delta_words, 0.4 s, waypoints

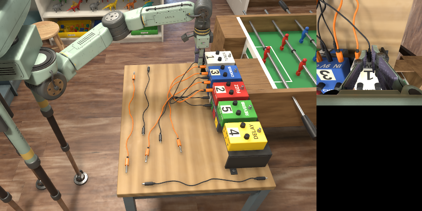R 187 725 957, 6 100 0, -5 0 100, 11. Base. Camera 843, 0 73 68, 100 0 0

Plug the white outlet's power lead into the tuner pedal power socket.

R left 1 tipaway 0 open 15 B500500500
